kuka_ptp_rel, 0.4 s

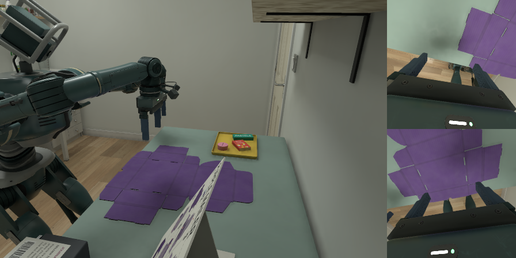R joints 109 12 -92 74 -73 97 -118, 495 -20 203, 0 0 -100, 0 -100 0, 110. L joints 70 68 -52 113 91 -105 45, 412 325 136, 7 -7 -100, 5 -100 7, 110. Torso joints 314. Base. Camera 789 -811 523, -18 92 -35, 98 19 2

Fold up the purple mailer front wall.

R: PTP_REL {A1 0.18, A2 -0.06, A3 0.10, A4 -0.16, A5 0.12, A6 0.20, A7 -0.05}
L: PTP_REL {A1 7.93, A2 -3.61, A3 -6.81, A4 0.83, A5 -1.44, A6 -1.34, A7 2.37}
SET_torso({t1 -2.0})
